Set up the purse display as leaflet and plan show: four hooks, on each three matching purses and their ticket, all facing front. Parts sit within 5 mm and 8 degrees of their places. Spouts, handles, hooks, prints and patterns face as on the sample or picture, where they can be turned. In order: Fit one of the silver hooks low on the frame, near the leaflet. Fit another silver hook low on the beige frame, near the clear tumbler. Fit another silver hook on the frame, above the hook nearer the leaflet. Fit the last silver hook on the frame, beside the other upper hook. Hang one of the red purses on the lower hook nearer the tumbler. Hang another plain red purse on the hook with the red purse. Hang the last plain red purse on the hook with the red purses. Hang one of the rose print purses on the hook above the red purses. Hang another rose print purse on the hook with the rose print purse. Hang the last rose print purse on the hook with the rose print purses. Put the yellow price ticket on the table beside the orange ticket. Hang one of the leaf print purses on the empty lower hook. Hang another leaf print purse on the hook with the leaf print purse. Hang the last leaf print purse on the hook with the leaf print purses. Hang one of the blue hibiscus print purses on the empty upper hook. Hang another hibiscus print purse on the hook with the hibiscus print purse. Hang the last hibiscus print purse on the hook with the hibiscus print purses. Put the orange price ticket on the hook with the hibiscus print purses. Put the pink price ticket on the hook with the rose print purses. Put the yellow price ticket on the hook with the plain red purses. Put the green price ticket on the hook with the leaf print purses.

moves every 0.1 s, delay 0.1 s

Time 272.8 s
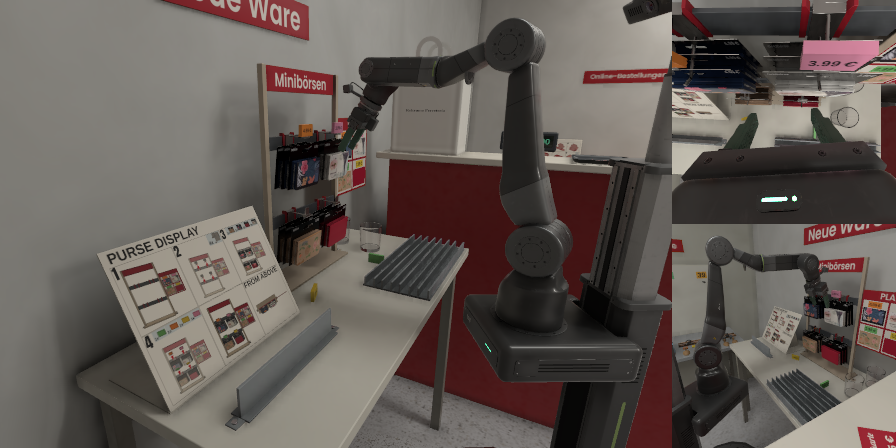C517 R508538552453587516534501594076e596471474

R491547475501495504500
R491547476501494504500
R491547476501494504500
R491547476501494504500
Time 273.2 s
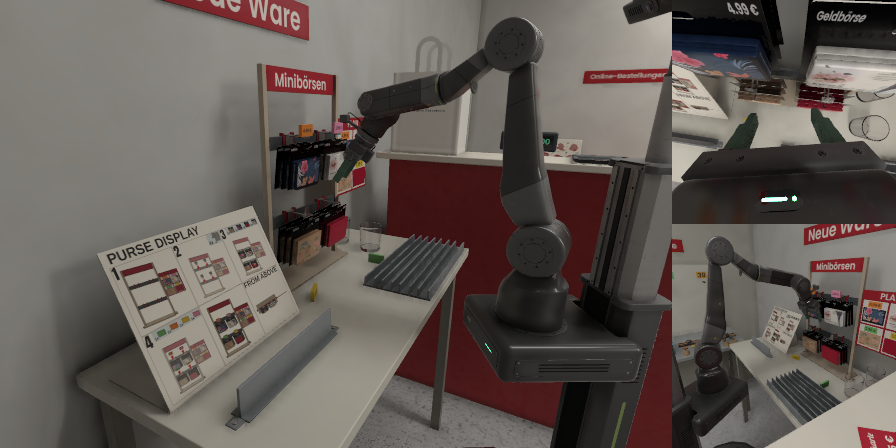C517 R503559542447583514526501596076e593471474

R491547476501494504500
R491547476501494504500
R491547476501494504500
R491547476501495503500
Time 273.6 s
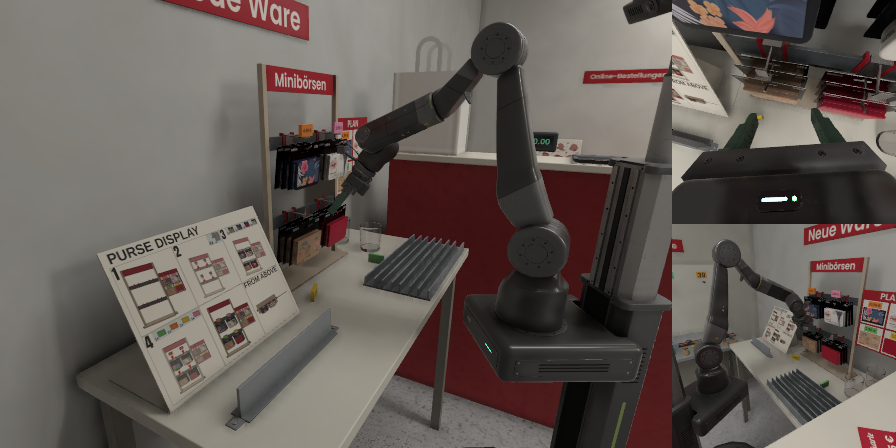C517 R499580532441580510517501598076e585474477

R492546474501496502500
R494546473501497502500
R496545472
R497545472
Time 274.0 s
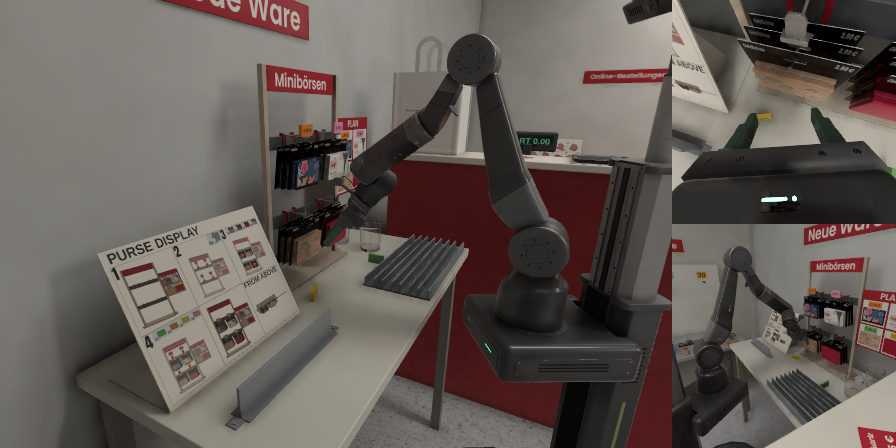C517 R495601520438578508512499599076e572480481

R497543472
R497540474
R497529480
R499518487
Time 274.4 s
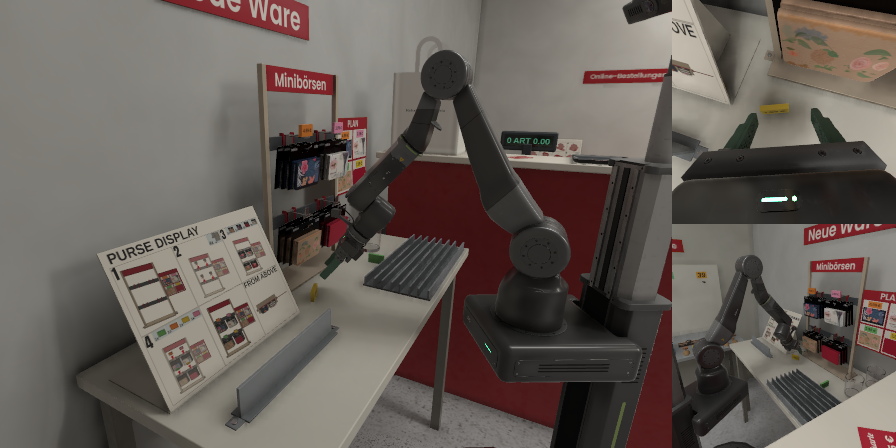C517 R493620509438578509513499599076e561487485

R500507494
R501501498
hold
hold
